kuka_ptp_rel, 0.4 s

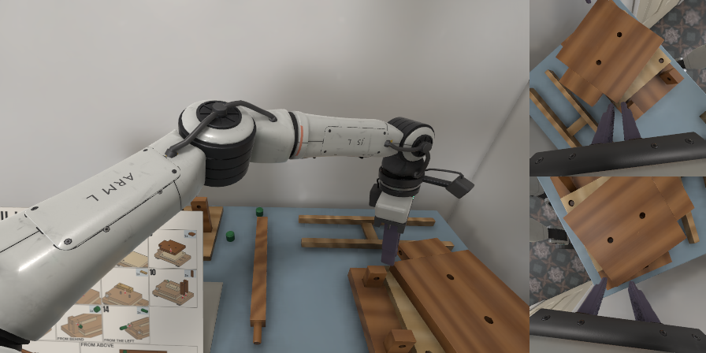R joints 102 46 -110 82 -80 80 -50, 534 -305 102, 1 0 -100, 99 -12 1, 50. L joints 97 -1 -107 50 -66 75 -50, 566 -38 106, -2 -17 -98, -99 12 0, 16. Torso joints 363. Base. Camera 148 41 531, 73 38 -56, 47 -89 0

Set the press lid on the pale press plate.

R: PTP_REL {A1 -1.18, A2 0.01, A3 -0.24, A4 0.10, A5 -0.65, A6 -1.24, A7 0.17}
L: PTP_REL {A1 -1.16, A2 -0.36, A3 -0.36, A4 -0.54, A5 -0.48, A6 -0.90, A7 -0.24}
